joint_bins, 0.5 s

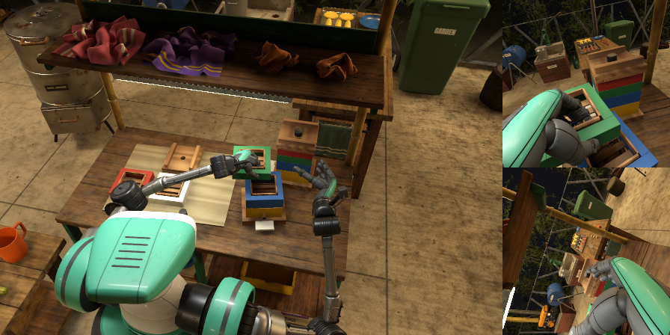R joints 28 50 20 127 -119 64 -61, 524 -293 397, 63 77 10, 75 -56 -36, 96, tips 15 -12 123, 21 106 124, 4 106 125, -13 107 122, -28 104 102. L joints 87 13 -65 89 36 -80 86, 607 -97 227, 23 -43 -87, -97 -21 -16, 19, tips 16 -27 124, 21 -63 125, 4 -59 126, -12 -55 122, -26 -57 109. Torso joints 236. Base. Camera -303 -376 1264, 65 21 -73, 31 -95 0

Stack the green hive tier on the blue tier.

128 128 128 128 128 128 128 255 128 128 128 128 128 128 128 128 128 128 128 128 128 128 128 118 105 113 127 105 119 154 12 128 128 128 128 128 128 128 128 128 128 128 128 128 128 128 128 128 128 128
